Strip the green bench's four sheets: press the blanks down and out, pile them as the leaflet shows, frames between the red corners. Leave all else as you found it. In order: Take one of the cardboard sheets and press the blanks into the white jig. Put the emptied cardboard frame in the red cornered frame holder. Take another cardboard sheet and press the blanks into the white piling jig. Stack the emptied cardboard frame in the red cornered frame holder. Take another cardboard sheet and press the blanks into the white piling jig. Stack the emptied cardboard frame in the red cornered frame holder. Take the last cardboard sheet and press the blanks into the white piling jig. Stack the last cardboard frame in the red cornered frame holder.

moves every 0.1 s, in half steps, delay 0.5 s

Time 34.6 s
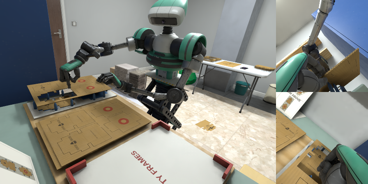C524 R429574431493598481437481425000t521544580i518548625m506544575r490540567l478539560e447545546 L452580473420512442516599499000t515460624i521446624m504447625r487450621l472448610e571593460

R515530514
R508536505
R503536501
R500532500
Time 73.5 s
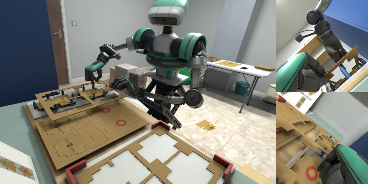C524 R448574448495598481437482424000t521544580i518548625m506544575r490540567l478539560e446548558 L474580452423512437518598495000t515460624i520446625m504447625r488451621l472448609e588584436

R495468496 L503486501490500511500e490494495
R490442492 L504474502482500520500e483492491
R484434484 L505466501476500526500e481492492
R478442478 L505466501476500526500e483494494
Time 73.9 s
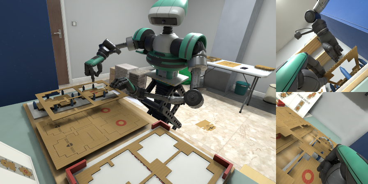C524 R448571448495598482437482424000t521544580i518548625m506544575r490540567l478539560e446546558 L474580452423511438518598495000t515460624i520446625m504447625r488451621l472448609e588584436

R470456478 L506472499482500520500t500486494i500512495r500502499e487494494
R467470480 L509482495488500514500
R456476485 L521490476
R448482487 L537496457
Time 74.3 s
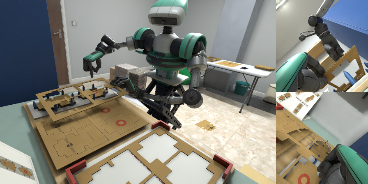C524 R447563447495598482437482424000t521544580i518548625m506544575r490540567l478539560e445544556 L475576453422498437508599486000t515459624i520445625m504447625r488451621l472448609e586583435

R443484490499502503500 L555498437e557470466
R444486492 L564498424e565462461
R449488493 L566498420e567460464
R457492495 L566500423e565460473
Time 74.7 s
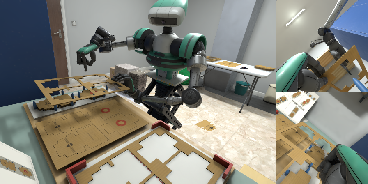C524 R440554442495598482437483424000t521544580i518548625m506544575r490540567l478539560e445540551 L477570452424480439495596474000t515459624i520445625m504447625r487451621l472448609e584582434

R470492497 L566498420e565456477
R486496499 L572500417e565452480
L573502416t499487495e561452485
L572500415e557452489
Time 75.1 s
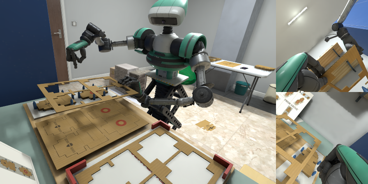C524 R428551440494598482437483425000t521544580i518548625m506544575r490540567l478539560e445538549 L488570437424480439495597474000t515459624i520445625m504447625r487451621l472448609e595576427

L572500415e552452494
L572502415e547454497
L571502416502498499500
L572502417
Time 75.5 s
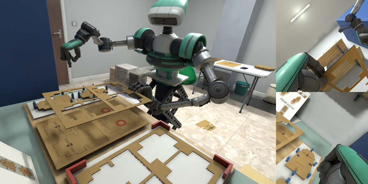C524 R423551440494598482437482425000t521544580i518548625m506544575r490540567l478539560e445537548 L505570418423480439495597474000t515459624i520445625m504447625r487451621l472448609e613563421

L572502415
L572502415502500499500
L570500418
L568500422502498499500
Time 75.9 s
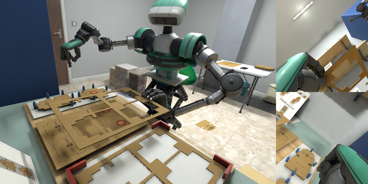C524 R423551440494598482437482425000t521544580i518548625m506544575r490540567l478539560e445537548 L519571401423480439495597474000t515459624i520445625m504447625r487451621l472448609e622555420

L562500428
L554500435501498497500
L551500441502498496500
L547500446504498495500
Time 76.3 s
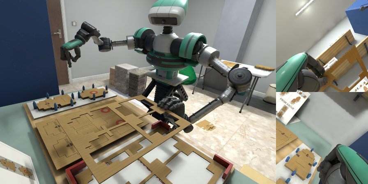C524 R423551440494598482437482425000t521544580i518548625m506544575r490540567l478539560e445537548 L534572383423482439496597476000t515459624i520445625m504447625r487451621l472448609e629548420

L540498455505500497500
L531498465505500497500
L516500481
hold
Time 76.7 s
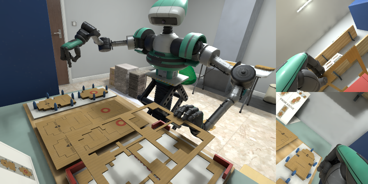C524 R423551440494598482437482425000t521544580i518548625m506544575r490540567l478539560e445537548 L548572366423484438498597477000t515459624i520445625m504447625r487451621l472448609e633544421

hold
hold
hold
L497506499506500494500
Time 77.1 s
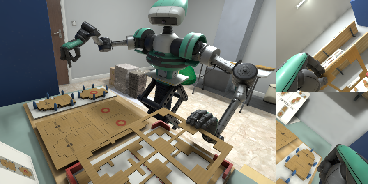C524 R423551440494598482437482425000t521544580i518548625m506544575r490540567l478539560e445537548 L555572359423488438501598480000t515459624i520445625m504447625r487451621l472448609e634542421

L496512498513500487500
L499516498519498484500
L499518498519498481500
L496518498521500480500
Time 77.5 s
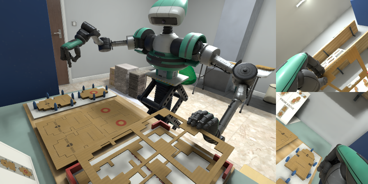C524 R423551440494598482437482425000t521544580i518548625m506544575r490540567l478539560e445537548 L555572358423488438501598480000t515459624i520445625m504447625r487451621l472448609e634542421

L496518498523500479500
L498516497522500478500
L499512498521500476500
L499510498521500476500
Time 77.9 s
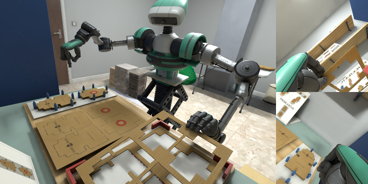C524 R423551440494598482437482425000t521544580i518548625m506544575r490540567l478539560e445537548 L554576358423502436510599490000t515459624i520445625m504447625r487451621l472448609e636539422

L497510499522500475500
L497508499523500477500
L499506498522500478500t499484494i500510496r500501500
L498506497522500475500e516474516
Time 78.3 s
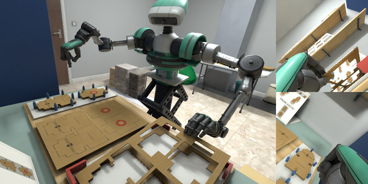C524 R423551440494598482437482425000t521544580i518548625m506544575r490540567l478539560e445537548 L554580357425524439526596506000t515460624i520446625m504447625r487450621l472448609e639533424

L496504498524500474500
L497504499524500474500
L499504498522500475500i499508496
L499502498520500479500
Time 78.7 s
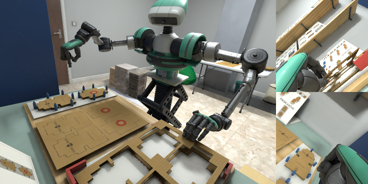C524 R423551440494598482437482425000t521544580i518548625m506544575r490540567l478539560e445537548 L553583357431546444542588521000t515461624i520447624m504447624r487451620l472448609e643526426

L499502498515500482500
Lt500476492i500508498m500503500r500499500
L500500500504500495500
Lt499475491i500508497m500504499r501501500
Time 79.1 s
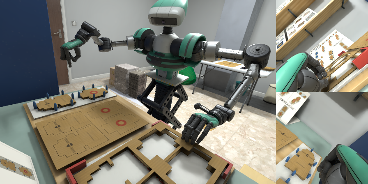C524 R423550440494598482437482425000t521544580i518548625m506544575r490540567l478539560e445537548 L553585357442568455558573536005t515467626i521447624m504446624r487451621l472448609e646520430

hold
hold
hold
L498502501
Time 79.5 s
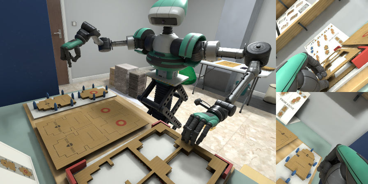C524 R423551440494598482437482425000t521544580i518548625m506544575r490540567l478539560e445537548 L553586357447574459563567540007t515468626i521446625m504444625r487450621l472448609e646519430

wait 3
R514504496 Lt499487497i500504499m500502500
R531508493 L498498501t500499500i500499500m500501500r500501500
R545512489 Lt500501500m500499500r500499500l500499500
R548512487 L500496500t500501500i500498500m500498500r500498500l500498500
R557512487 L502496499t500502499i500497500m500497500r500497500l500497500
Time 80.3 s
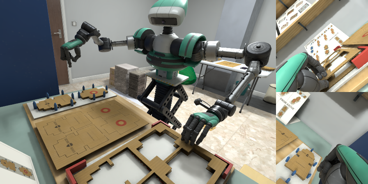C524 R423551440494598482437482425000t521544580i518548625m506544575r490540567l478539560e445537548 L553586357447574459563567540007t515468626i521446625m504445625r488451621l472448609e646519430

R563514485e504502484 L503494501t500503499i500497500m500497500r500496500l500496500
R567516483 L509492507499500503500t500503499i500494500m500496500r500490500l500492500
R568514485 L514492512500502507500t500500499i500496500r500492500
R571516486502498499500 L519494516499500510500t500498499m500498500r500493501l500493500
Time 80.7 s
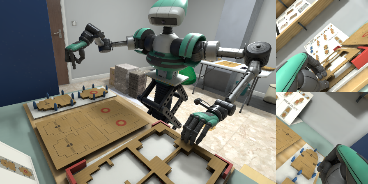C524 R430552438494598482437482425000t521544580i518548625m506544575r490540567l478539560e445538547 L553586357448575459563566540010t515469626i521445625m504444625r488451621l472448609e646519430

R571518483 L520494521497500514500t500497499
R571520483 L521494532492498519500
R570518484 L519496540490494522500t500498500
R565518484e512506469 L509496541489494521500
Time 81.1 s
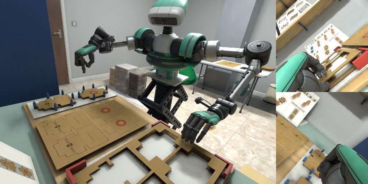C524 R443556435494598482437482425000t521544580i518548625m506544575r490540567l478539560e446539543 L554585358447574459563567540018t515472625i521440625m504440625r488443621l472441609e647517431

R562522486e513506471 L494498541488496519500
R556522488e514508473 L473502549489498516500i500500501
R548524487 L454506560489498513500
R540526490 L440506571490500511500
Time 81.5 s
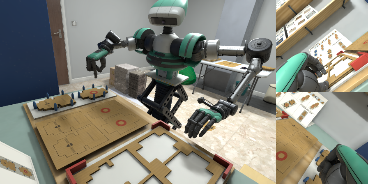C524 R459559431494598482437483424000t521544580i518548625m506544575r490540567l478539560e449542537 L558583363439566456554575538016t515469624i521439625m504438625r488438622l472436609e648515433

R533526492 L432506578492502510500
R523526496 L427506581
R513528499 L426506579
R506532499 L423504577499502498500
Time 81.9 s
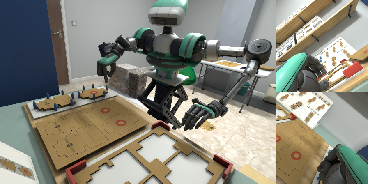C524 R473565428494598482437483424000t521544580i518548625m506544575r490540567l478539560e452544529 L554583375432552448541585532015t515468624i521438626m504438625r488438622l472435609e648518432

R502538499 L419504574
R500544500 L417504571498502497500
R499548503e500516512 L418504566498502497500
R499546503e502514511 L426504556498504497500
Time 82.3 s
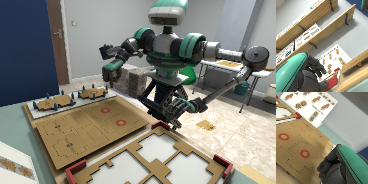C524 R478571426494598482437483424000t521544580i518548625m506544575r490540567l478539560e454547527 L539584392430547447537588529015t515468624i521439626m504438625r488438622l472435609e644526427

R500540500e502514508 L435502544495504496500e452544482
R502530499 L451502527495504496500
R500520500 L463504515493504497500
R500514500 L472504508493504497500
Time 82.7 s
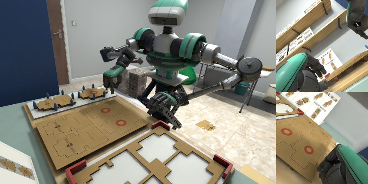C524 R478579426494598483437483424000t521544580i518548625m506544575r490540567l478539560e455550528 L523585405430548447539588527015t515468624i521439626m504438625r488438622l472435609e638536423

R500512500 L478502506495504499500
R501512502 L484500505496504498500
R501508502i499500500 L491500501497502499500
R500504500 L496500500
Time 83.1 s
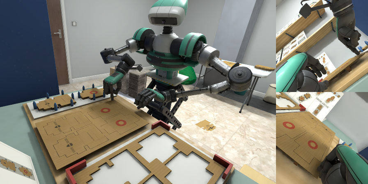C524 R478587426494598482437483424000t521544580i518548625m506544575r490540567l478539560e456554530 L510585414430548447543588523015t515468624i521439626m504438625r488438622l472435609e627547419

hold
hold
hold
hold
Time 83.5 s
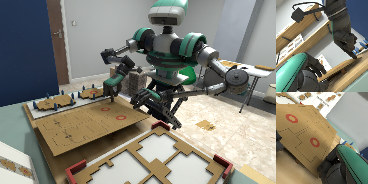C524 R478589426494598482437483424000t521544580i518548625m506544575r490540567l478539560e456554530 L506586415430547447544588519015t515468624i521439626m504438625r488438622l472435609e625549418

hold
L502498499
hold
Ri500501500
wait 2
Ri499503501
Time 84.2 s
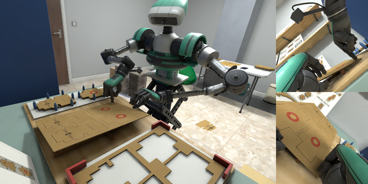C524 R478589426494598482437483424000t521544580i517548624m506544575r490540567l478539560e456555530 L506586415430547447544588519015t515468624i521439626m504438625r488438622l472435609e624550418

Ri499503501 L497500499497498499500
Ri499503501 L492502498493494497500
L486504497490492495500
L484504493490492495500
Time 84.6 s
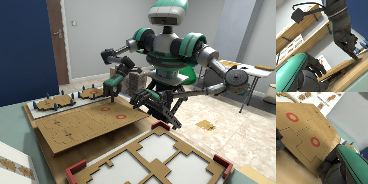C524 R478589426494598482437483424000t521544580i518546624m506544575r490540567l478539560e456555530 L506586414430547447544588519015t515468624i521439626m504438625r488438622l472435609e624549418

L484500489492494498500
L483498487
L482498485
L481498484
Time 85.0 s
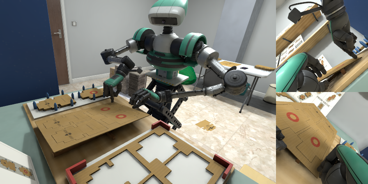C524 R478589426494598482437483424000t521544580i517548625m506544575r490540567l478539560e456555530 L505586414432546443545588517015t515468624i521439626m504438625r488438622l472435609e623551418

L484498484
L487498487
L490500492
Ri499500500 L495500496
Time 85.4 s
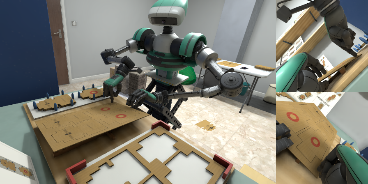C524 R478589426494598482437483424000t521544580i517549625m506544575r490540567l478539560e456555530 L501586411435544439546588515015t515468624i521439626m504438625r488438622l472435609e619553418

hold
L500498500
hold
Ri499500500 L500498500t500495500i500506500m500505500r499506500l500504500
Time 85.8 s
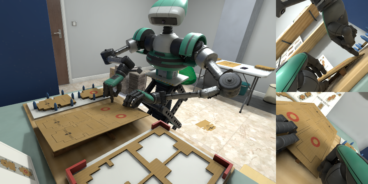C524 R478589426494598482437483424000t521544580i517549625m506544575r490540567l478539560e456555530 L498586408434544439546588515015t515468624i521439626m504438625r488438622l472435609e617554417

Ri500499500 L500496500
L499494498t500497500i500507499m500505500r500506499l500504500
Lt500501500i500507499m500505500r500506499l500504500
Lm500505500r500505500l500504500
Lt501498500i500501500m500503500r500504500l500505500
R499492503 L501498502500502500500t501487497i500503499m500501499r500503500l500507500
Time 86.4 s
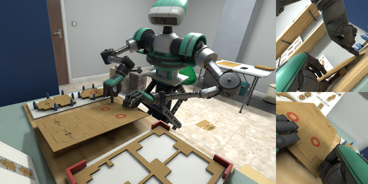C524 R478589426494598482437483424000t521544580i517548625m506544575r490540567l478539560e456555530 L497586408434544439546588515013t515467625i521440626m504440625r488440622l472436609e617554417

R496478505 L501496502499506503500t502479493i499506497m500502498
R492456510 L503494501499508505500t503475490i499511495m500504497r501504498
R486436515 L504494500496510509500t502479491m500505497r501505498
R480428521e479468512 L505490501493510511500t501481492i499515494m501506497l500501500
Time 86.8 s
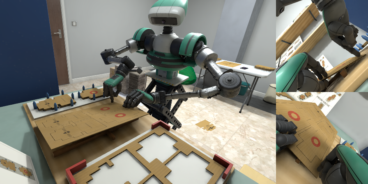C524 R478589426494598482437483424000t521544580i517548624m506544575r490540567l478539560e456555530 L497585408434544439546588515005t515467625i521447626m504446626r487448621l472442609e617554417

R475430524e480466517 L505486504489506513500
R460436526e479470527 L503482505485502518500
R438440525e478472537 L504476507481500523500m500503499
R418448526e477474544 L506476506479500524500
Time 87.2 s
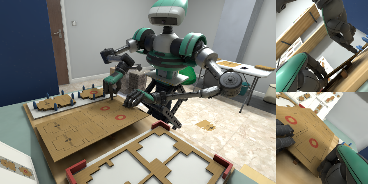C524 R477584427494598482437482424000t521544580i517548624m506544575r490540567l478539560e455553531 L497584408431542441544589512000t516461624i521446626m504447625r487450622l472449609e618553417

R405454524e479476547 L506476506481500523500
R400458523e483478545 L503480505483500522500
R400462520e488480538 L505482504483500522500
R398464517e491482531 L503482505481500523500
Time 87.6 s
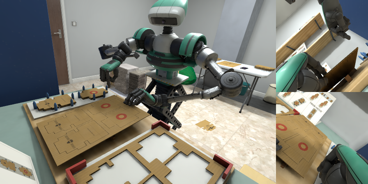C524 R472570432494598482437482424000t521544580i517548624m506544575r490540567l478539560e451546535 L498581408425530441534594503000t516461624i522447626m505449624r487452621l472450609e618554417

R396466513e493482523 L501484506478500522500t499483493i498516493m500504498r501504498
R402472508 L498484508477500523500
R416478499 L496482509478500525500e463518501
R436484490 L497486514481500523500e465516500
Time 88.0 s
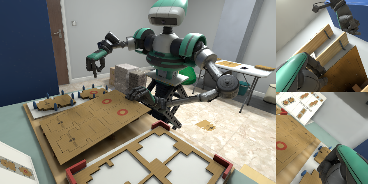C524 R452560438494598482437483424000t521544580i517548624m506544575r490540567l478539560e446541544 L499575410421508439518598490000t516460623i522447626m504448624r487451621l472450609e615557418

R459492483 L494490517486500515500
R474498476 L489494528492500510500
R478498476 L480494540494500506500
R481502476 L471496557
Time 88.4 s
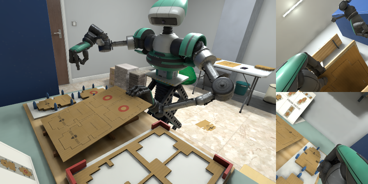C524 R430553440495598483437483424000t521544580i517548624m506544575r490540567l478539560e445538549 L500571411422485439501597475000t516460623i523446626m504448625r487451621l472450609e611561418

R483502475 L462498569497500502500t498484494i497517492
R485500474 L454498579e449530519
R486500473 L448498587499500503500e439530523
R487500475 L445496591499500503500t497482493i494515493m500502499l501501500e436534529
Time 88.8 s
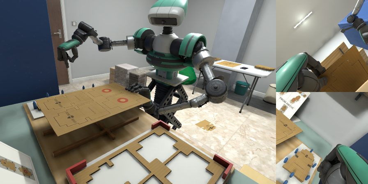C524 R420551437495598483437483424000t521544580i517548624m506544575r490540567l478539560e445536545 L498568415425469442489593465000t516460623i523446626m504448625r487451621l472450609e604564419

R490502476 L442498593e436536536
R492502475 L441498592t496481492r501505497l502502499e433532540
R492500475 L440500590498502501500e432528546
R493500476 L440500583e434524549
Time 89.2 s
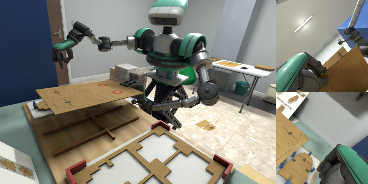C524 R416551431495598483437483424000t521544580i517548624m506544575r490540567l478539560e447534538 L489567432426466442488592462000t517461624i526448625m504449624r487451622l472449609e593572423

R494500478498502501500 L444500573i492515492l501501499e438518549
R494502478 L444500566e440512548
R495502480 L441500561499500498500e439508550
R496502481 L443500548i492515492l502500500e445504549
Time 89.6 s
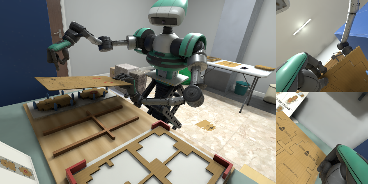C524 R413552425495598483437484424000t521544580i517548624m506544575r490540567l478539560e449533532 L476567452426465442486592462000t517462624i527449625m504449624r487451622l473449609e578579432

R496500481 L449502535e455500541
R497500483 L459504520e465496531
R498500485 L469506502i498514493l498499500e475494520
R497500488 L476506491502500499500e484494512
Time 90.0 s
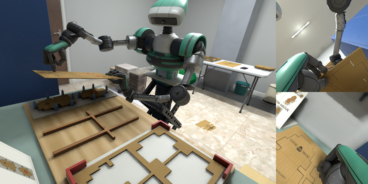C524 R412552421495598483437483424000t521544580i517548624m506544575r490540567l478539560e451532528 L465567466426464442486591462000t517463624i528450624m504449624r487451621l473449609e568582441

R497500490 L479506489502500496500t499483494
R499500494 L485504490
hold
hold
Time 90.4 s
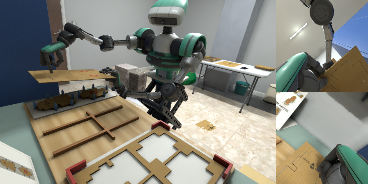C524 R411553417495598483437483424000t521544580i517548624m506544575r490540567l478539560e453531523 L454568474426464442486591461000t515461623i521448625m504449624r487451621l475449609e557582450

R500498500 L501498502
hold
hold
R502508499 L498504497504500502500t498485494i500516493
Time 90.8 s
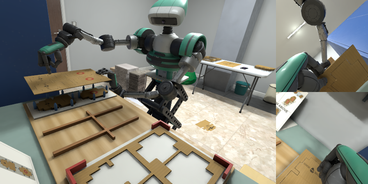C524 R411553415495598483437483424000t521544580i517548624m506544575r490540567l478539560e455530521 L449569472426466442488592462000t515460623i520447625m504448625r487451621l473448609e554581452

R502518499 L494508494508500505500
R500526500 L492512495510500505500t498487495
R500528500 L492514495513500506500m500502499
R501532502 L494516494511498503500
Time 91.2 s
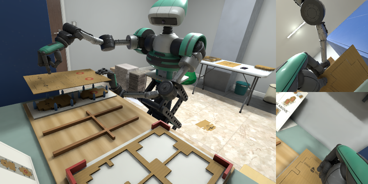C524 R411553415495598482437483424000t521544580i517548624m506544575r490540567l478539560e455530520 L449569472426466442488592462000t515460623i520446625m504448625r487451621l473448609e554581452

R503534501 L497514495511498498500t497488495
R502536499 L499514498512500493500
R502534499 L501516502515500486500
R501534502 L503516501516500481500i500514494
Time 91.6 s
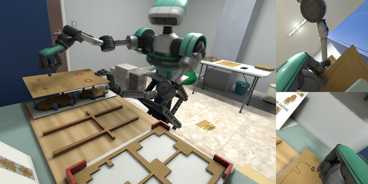C524 R411557414494598482437483424000t521544580i517548624m506544575r490540567l478539560e455532521 L448571471427467440485593467000t515460623i520446626m504448625r487451621l473448609e553581455

R501530502 L501514502521500476500e525512487
R502528499 L501512502522500475500
R502526499 L501510502521500476500
R502520499 L502510499518500480500
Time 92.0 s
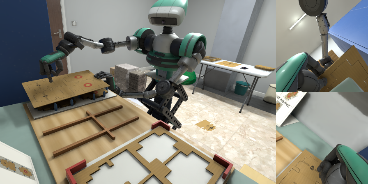C524 R411564414494598482437483424000t521544580i517548624m506544575r490540567l478539560e455536522 L447574470427474437487596476000t514461623i520447625m504448625r487451621l473448609e552583459

R500516500 L500506500514500485500t498486495m501500500
L501504502508500490500
hold
R501500502
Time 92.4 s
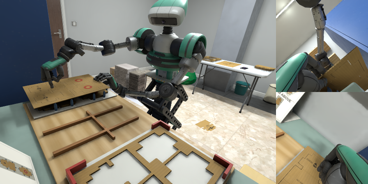C524 R411572414495598482437483425000t521544580i517548624m506544575r490540567l478539560e455540522 L447579470424499435505600492000t514462624i522448625m504449624r487451621l473448609e559586457

hold
hold
R500504500 L500498500501500502500
R500510500 L500496500504500502500
